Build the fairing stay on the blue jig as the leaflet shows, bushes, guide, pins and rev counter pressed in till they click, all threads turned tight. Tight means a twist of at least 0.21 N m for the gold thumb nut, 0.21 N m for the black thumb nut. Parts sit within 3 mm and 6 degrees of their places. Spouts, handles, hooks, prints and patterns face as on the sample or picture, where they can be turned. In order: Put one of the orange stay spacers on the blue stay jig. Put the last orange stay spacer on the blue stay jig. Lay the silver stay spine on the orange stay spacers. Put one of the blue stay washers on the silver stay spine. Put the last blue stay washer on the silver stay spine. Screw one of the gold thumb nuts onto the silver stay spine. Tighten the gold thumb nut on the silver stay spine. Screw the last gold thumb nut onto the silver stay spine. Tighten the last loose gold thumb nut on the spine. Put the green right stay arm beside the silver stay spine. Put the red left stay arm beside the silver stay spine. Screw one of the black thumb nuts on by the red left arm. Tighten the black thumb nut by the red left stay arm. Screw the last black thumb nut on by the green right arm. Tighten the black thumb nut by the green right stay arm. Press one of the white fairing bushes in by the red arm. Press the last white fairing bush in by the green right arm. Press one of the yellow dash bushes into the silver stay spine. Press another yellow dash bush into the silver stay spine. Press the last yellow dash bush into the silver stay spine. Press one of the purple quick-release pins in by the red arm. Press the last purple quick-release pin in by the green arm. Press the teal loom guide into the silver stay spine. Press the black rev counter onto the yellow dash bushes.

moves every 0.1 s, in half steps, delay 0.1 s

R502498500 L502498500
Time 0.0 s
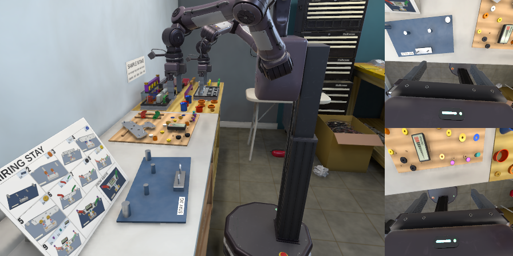C523 R514586603500600500520500598110e563503658 L483567496500600500520500598110e546488454

R502494500 L504494500
R502480500e498482498 L504480500e496482506
R504464500e498466498 L502462500e496464506
R504452500e498458498 L502450500e496456506
R504450502e498458498 L504450502e496456506
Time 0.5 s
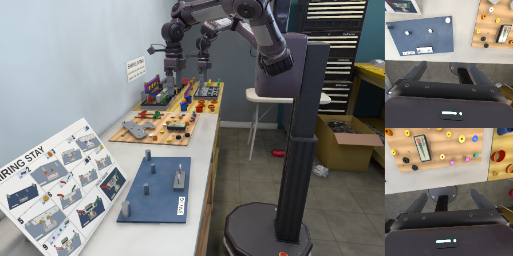C523 R514580603500600500520500598110e563499658 L483562496500600500520500598110e546485454

R502454502e498458498 L504454502e496456506
R502462500e496462498 L502462500e494460504
R502474500e492466500 L502474500e492466502
hold
hold
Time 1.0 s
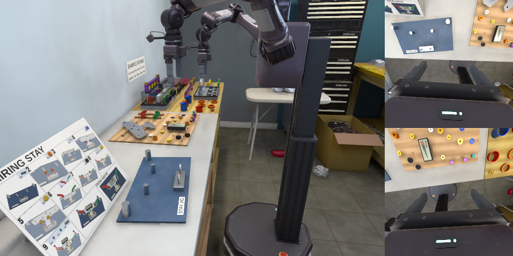C523 R514570603500600500520500598110e563488658 L483552496500600500520500598110e546473454

hold
hold
hold
B500500501
B501500507
B502501516
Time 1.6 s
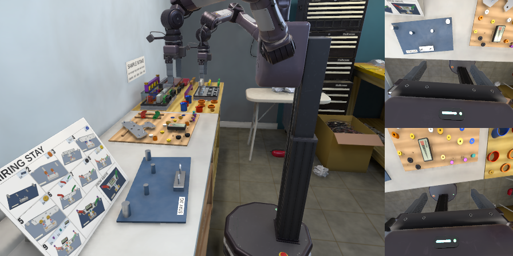C523 R514570603500600500520500598110e563488658 L483552496500600500520500598110e546473454

B503502526
B505502536
B506502545
B507503554
B507503560
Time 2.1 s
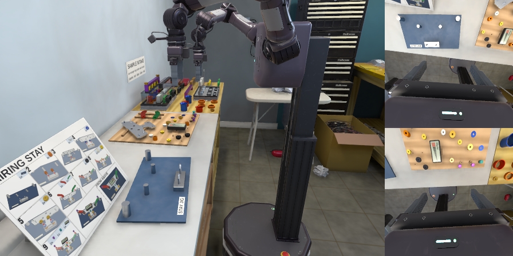C523 R507570592500600500509500600110e549488651 L487552482500600500509500600110e554473447

B508504566
B509504571
B509504576
B509504578
B510505579
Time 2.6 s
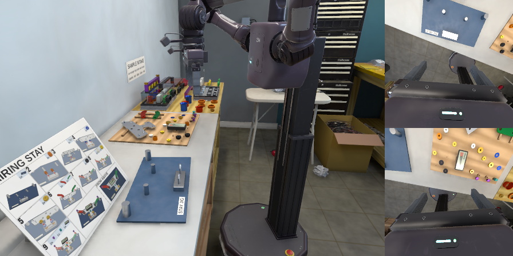C523 R494570562500600500483500598110e519488631 L504552451500600500483500598110e578473434

B510505578
B510505577
B509504575
B509504571
B508503566
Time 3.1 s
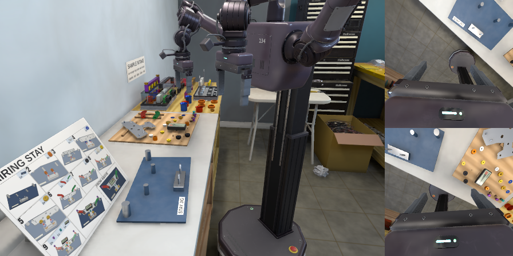C523 R489570525500600500454500589110e493487598 L532552421500600500454500589110e607473428

B507503559
B506503552
B506503543
B505502534
B503501525
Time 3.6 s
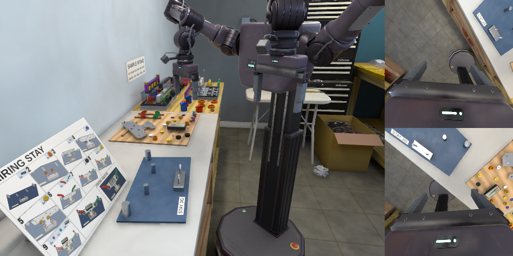C523 R493570498500600500436500577110e481487571 L557552406500600500436500577110e629473429

B502500516
hold
hold
hold
hold
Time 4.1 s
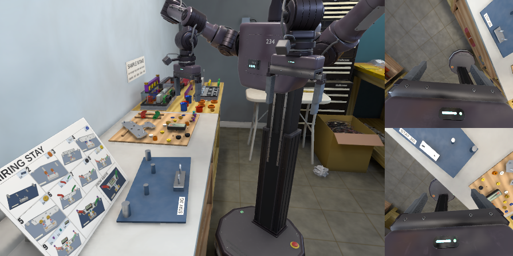C523 R495570492500600500432500574110e479487564 L563552403500600500432500574110e634473430

hold
hold
E490500
E466499
E434498
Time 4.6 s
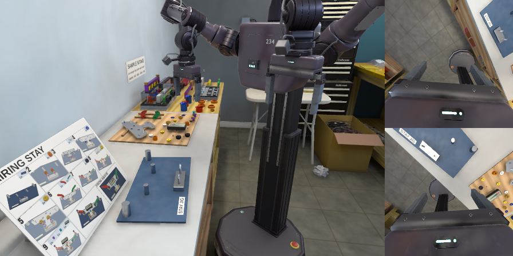C523 R495570492500600500432500574110e479488564 L563552403500600500432500574110e634473430

E402496
E381495
E375495
E387496
E413497
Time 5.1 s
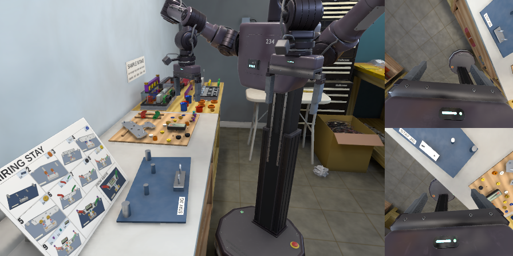C523 R495570492500600500432500574110e479487564 L563552403500600500432500574110e634473430

E448498
hold
hold
hold
hold
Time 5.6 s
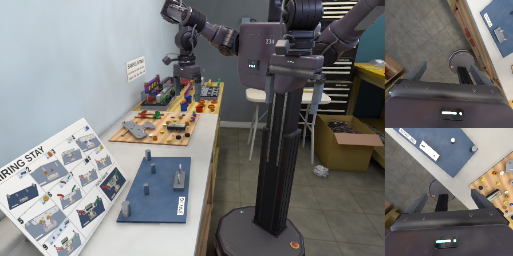C523 R495570492500600500432500574110e479487564 L563552404500600500432500574110e634473430

hold
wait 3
R499500504498496500500
R495502503498490500500
R493504503498486498500
R489504504496484497500e491518504
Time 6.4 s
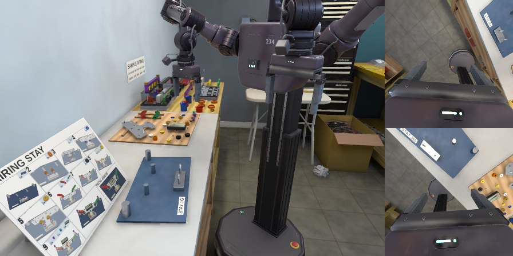C523 R494570492501600499429501570110e479488564 L563552404500600500432500574110e634473430

R487506506496480497500e488522510
R485510505496476497500e490520510
R482510507494472499500e491520515
R480512509494468499500e489526518
R478512510494466499500e489528518
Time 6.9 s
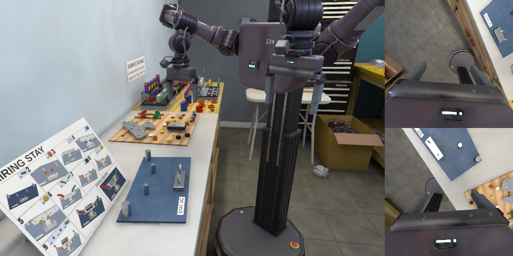C523 R489573493503600496415505552110e476493568 L563552403500600500432500574110e634473430

R476516512492462499500e492524523
R473518515492460501500e491528525
R470520519492458501500e491534527
R466522520491456503500e493534525
R465524524493454505500e495532530
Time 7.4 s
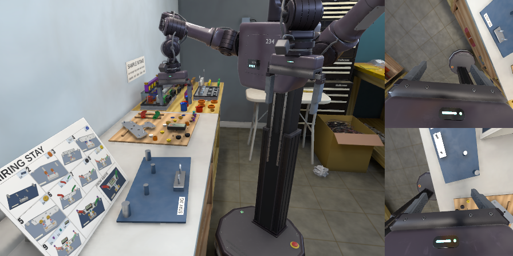C523 R481578497507599491402508516110e474501576 L563552404500600500432500574110e634473430

R464526530493454505500e497534528
R463528534493454505500e500532535
R463528538493452507500e502532533
R462530542495452507500e503530537
R463532546497452508500e506526536
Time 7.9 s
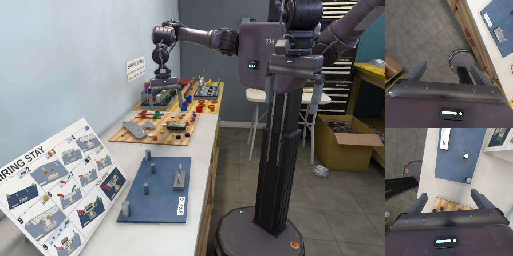C523 R471586505507599487404503472110e474510586 L563552404500600500432500574110e634473430

R466534551499452508500e507528532
R466532553498452510500e508528532
R467532557498452510500e512526535
R471532560501454508500e514518537
R473530562503456509500e513518529
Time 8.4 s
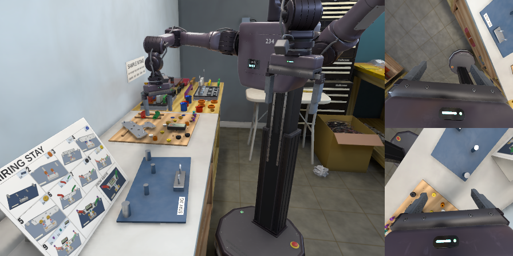C523 R461596520505599488426495433110e477517597 L563552404500600500432500574110e634473430

R475528562503458509500e515518531
R477528563503460507500e515514529
R481526562505462507500e513514527
R485522560505464507500
R488520557505466505500
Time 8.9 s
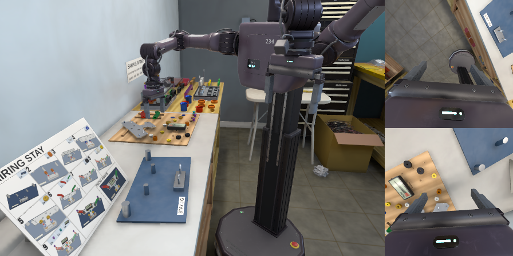C523 R454604537502600493457494410110e482522607 L563552404500600500432500574110e634473430

R489516553506470503500
R491516549506472503500
R494514546506476503500
R497510538504480503500
R498506532504482503500
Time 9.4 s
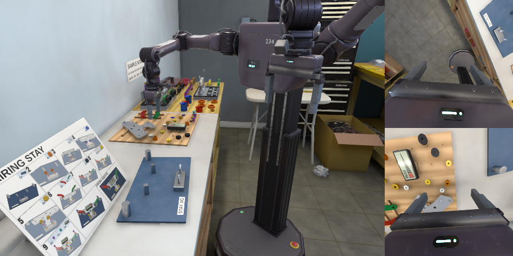C523 R451608551501600498483498401110e486524613 L563552404500600500432500574110e634473430

R499504526504486501500
R501504518504492501500
R500502510502496500500
R501500504500498500500
hold
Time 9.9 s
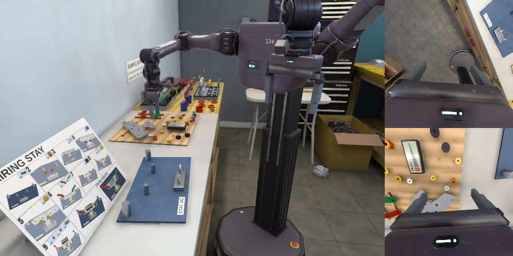C523 R450610556500600500493500400110e488524616 L563552404500600500432500574110e633473430

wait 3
R504496501
R506496501
hold
hold
R502512498500500500460
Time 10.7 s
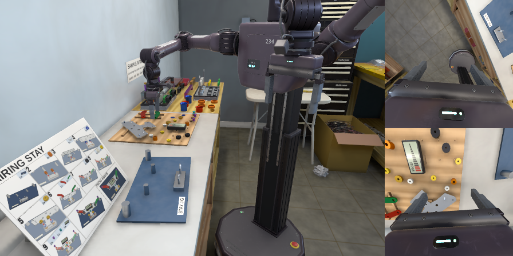C523 R450610556500600500493500400110e488524616 L563552404500600500432500574110e633473430

R503530494500500500460
R501554492500500502460
R499570492
R500570490
R500558488500500500460
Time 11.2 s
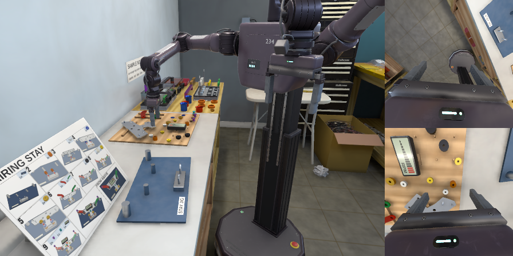C523 R450621554500600500493500400096e486525613 L563552404500600500432500574110e633473430

R501536486500500500460
R501514484500500502469
R502502490
hold
hold
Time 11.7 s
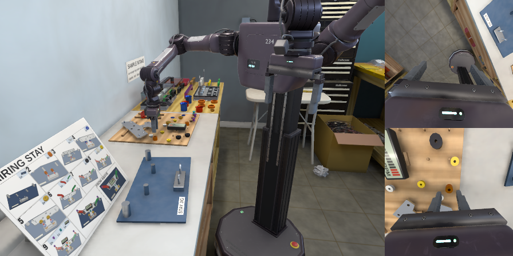C523 R450630551500600500493500400036e482527608 L563552404500600500432500574110e634473430

R502498500
hold
hold
hold
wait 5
R500514500
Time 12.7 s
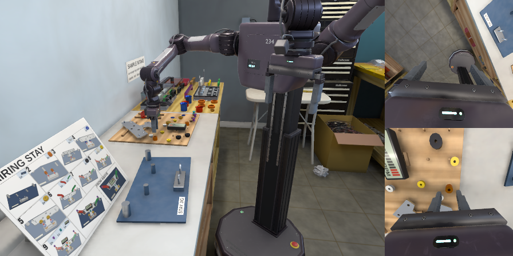C523 R450630551500600500493500400036e482527608 L563552404500600500432500574110e634473430

R498532500
R498542500
R498540502
R500530502
R502518500
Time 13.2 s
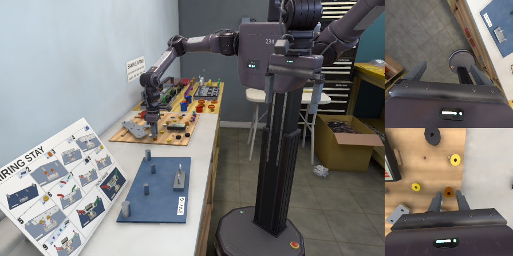C523 R449638551500600500493500400036e481529605 L563552404500600500432500574110e634473430

R504508499
hold
hold
R502498500500500500464
hold
hold
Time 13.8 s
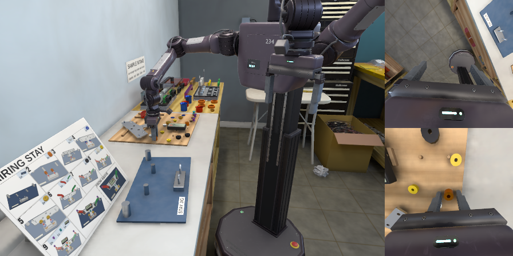C523 R449641551500600500493500400036e480530604 L563552404500600500432500574110e634473430

hold
hold
hold
hold
hold
R502480500
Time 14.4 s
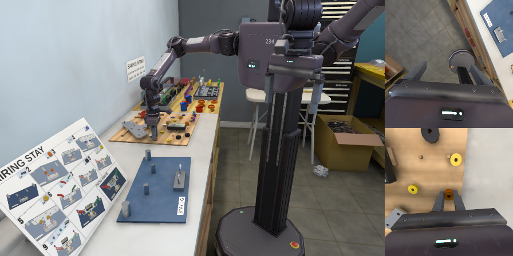C523 R449641551500600500493500400022e480530604 L563552404500600500432500574110e634473430

R505462497
R510444475
R521438453
R529452426
R535474407
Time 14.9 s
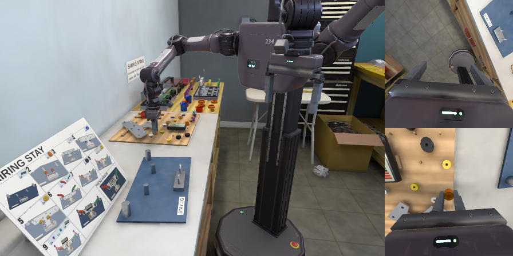C523 R451629544499600500492500400022e480528605 L563552404500600500432500574110e634473430

R537482397
R539484397e468502417
R541484398
R540484400
R540484400
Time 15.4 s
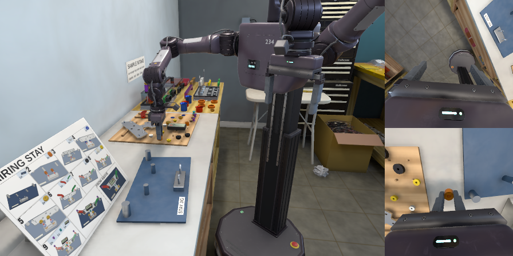C523 R461625515500600500493500400022e472529586 L563552404500600500432500574110e634473430

R540484400498498500500
R539484397e496490400
R538484399e503480395
R538484399e511486394
R540486400e518478387
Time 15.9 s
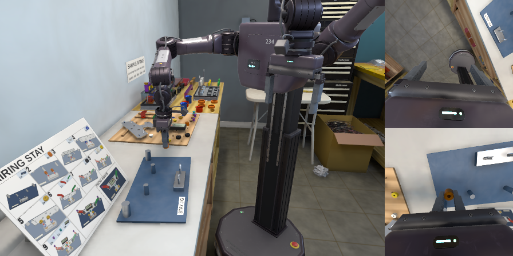C523 R472621487500600500493500400022e470528560 L563552404500600500432500574110e634473430

R538486401e530468388 Le494502499
R536488401e537480393
R538496401e547502399
R537506405e554516400
R531512418e557518411
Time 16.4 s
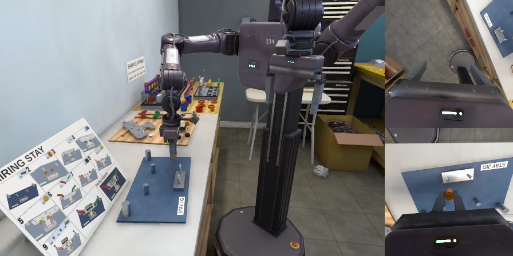C523 R482619459500600500493500400022e479523531 L563552403500600500432500574110e634473430

R526512434
R518512456
R510506475
hold
R502500502
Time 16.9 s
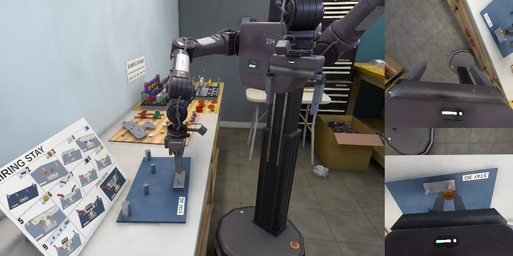C523 R487622444500600500493500400022e491527515 L563552403500600500432500574110e634473430

hold
R501498504
hold
hold
hold
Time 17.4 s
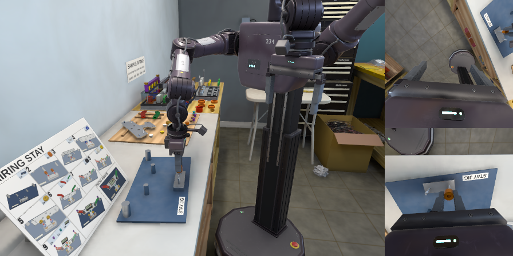C523 R487622444500600500493500400022e491527514 L563552403500600500432500574110e634473430

hold
hold
hold
R497500506
R497500508
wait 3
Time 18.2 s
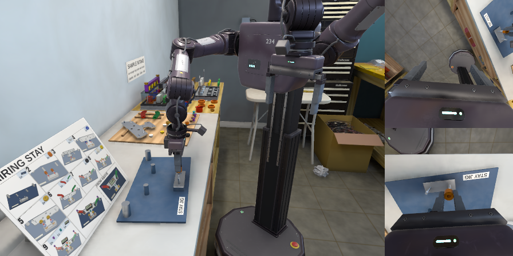C523 R487622445500600500493500400022e491527515 L563552403500600500432500574110e634473430

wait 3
R501500504
R500504502
R500508500
R502510500
R502510502500500500500
R499508504
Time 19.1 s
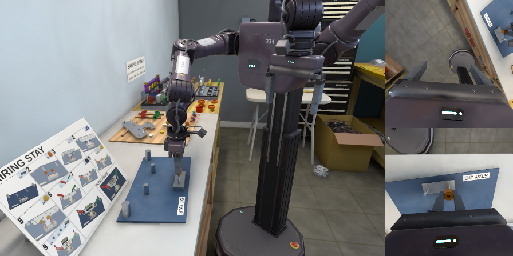C523 R487625444500600500493500400022e492528514 L563552403500600500432500574110e634473430

R499508504
R501508506
R503508507
R503510507
R501510506
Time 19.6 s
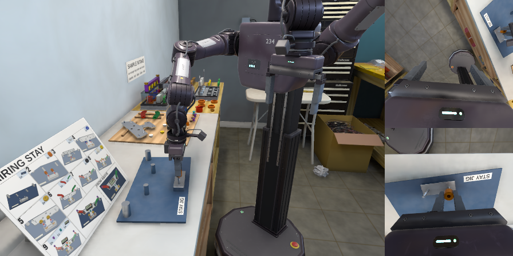C523 R487627444500600500493500400022e492530514 L563552403500600500432500574110e634473430

R501510506
R501508506
R501508504
R501506504
R500504502
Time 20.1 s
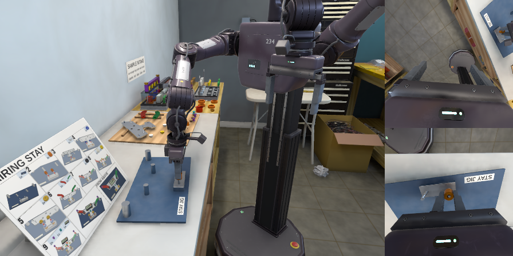C523 R487630444500600500493500400022e493531513 L563552403500600500432500574110e634473430

R500506500
R498506498
R498508500
R500506502
R501506504
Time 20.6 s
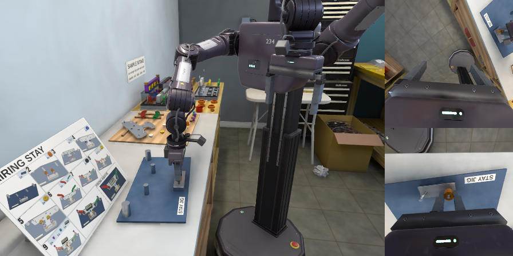C523 R486632444500600501493501400022e495533512 L563552403500600500432500574110e634473430

R501506504
R501506504500500500500
R501506504
R501508504
R501508504
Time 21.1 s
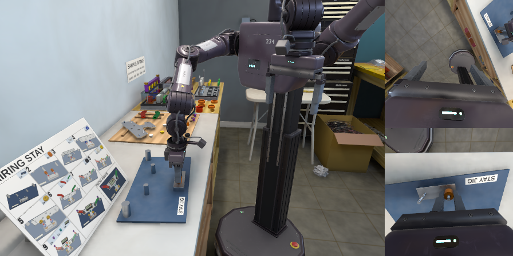C523 R486634444500600500493500400022e495534512 L563552403500600500432500574110e634473430

R501508504
R501506504
R501504504
hold
hold
R501502504500500500511
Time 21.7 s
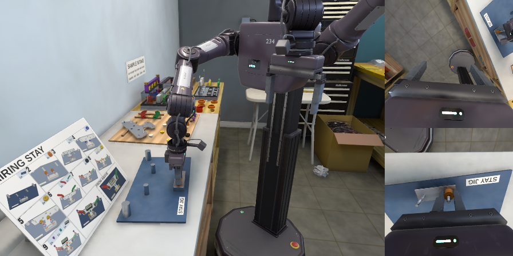C523 R487636444500600500493500400022e496535511 L563552403500600500432500574110e634473430

hold
hold
hold
hold
hold
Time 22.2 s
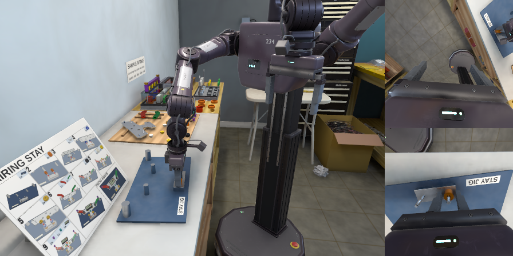C523 R487637444500600500493500400033e496536511 L563552403500600500432500574110e634473430

R501488506
R499472506
R498452510500500500503
R500432522
R497434548500496500500
